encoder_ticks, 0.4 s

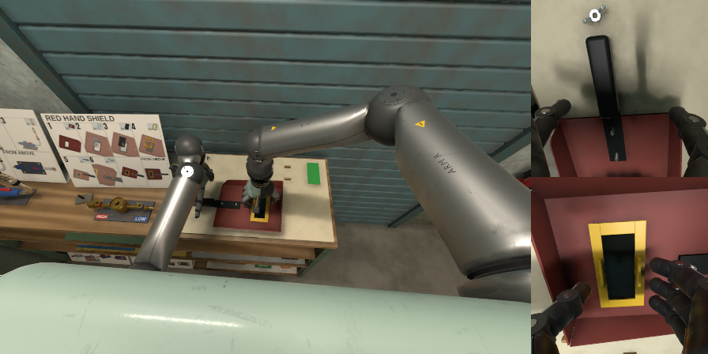R joints 85 -2 -120 83 -59 -2 85, 462 50 71, 1 1 -100, -2 100 1, 61, tips 0 -39 145, 23 39 146, 0 39 147, -23 39 146. L joints 8 10 -10 101 23 -112 157, 482 264 80, -6 6 -100, 98 -19 -7, 103, tips 0 62 145, 23 -98 133, 0 -59 147, -23 -102 129. Torso joints 908. Base. Head 4 57. Camera 124 7 770, 54 4 -84, 8 -100 0
3014,2022,680,2991,1378,2022,3017,61,0,-39,145,23,39,146,0,39,147,-23,39,146,2137,2160,1930,3195,2305,774,3830,103,0,62,145,23,-98,133,0,-59,147,-23,-102,129,908,0,0,2048,2097,2701

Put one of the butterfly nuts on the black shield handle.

3014,2022,680,2990,1378,2022,3017,61,0,-39,145,23,39,146,0,38,146,-23,38,146,2186,2133,1970,3141,2265,805,3713,79,0,52,145,23,-102,129,0,-42,147,-23,-102,129,908,0,0,2048,2096,2700
